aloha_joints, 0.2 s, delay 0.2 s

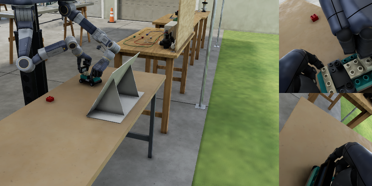R joints 48 26 -79 108 51 -81 -38, 361 -16 87, 0 1 -100, 16 99 1, 38, tips 15 11 124, 15 84 125, 6 45 63, -10 43 56, -22 41 51. L joints 8 55 -67 51 89 -79 -63, 462 -32 48, -25 5 -97, 17 99 0, 38, tips 15 -11 124, 15 -84 125, 6 -45 63, -10 -43 56, -22 -42 51. Torso joints 563. Base. Camera 1378 -1465 684, -35 85 -40, 92 40 4
[0.143, 0.962, -1.162, 0.888, 1.549, -1.388, -1.104, 0.40, 0.015, -0.011, 0.124, 0.015, -0.084, 0.125, 0.006, -0.045, 0.063, -0.010, -0.043, 0.056, -0.022, -0.042, 0.051, 0.829, 0.458, -1.385, 1.878, 0.885, -1.409, -0.660, 0.40, 0.015, 0.011, 0.124, 0.015, 0.084, 0.125, 0.006, 0.045, 0.063, -0.010, 0.043, 0.056, -0.022, 0.041, 0.051, 0.563, 0.000, 0.000, 0.000]

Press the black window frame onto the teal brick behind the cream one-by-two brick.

[0.143, 0.962, -1.162, 0.889, 1.549, -1.388, -1.103, 0.24, 0.016, -0.034, 0.120, 0.016, -0.063, 0.123, 0.006, -0.045, 0.063, -0.010, -0.043, 0.056, -0.022, -0.042, 0.051, 0.851, 0.436, -1.407, 1.856, 0.869, -1.390, -0.690, 0.24, 0.016, 0.033, 0.121, 0.017, 0.062, 0.123, 0.006, 0.045, 0.063, -0.010, 0.043, 0.056, -0.021, 0.041, 0.051, 0.563, 0.000, 0.000, 0.000]
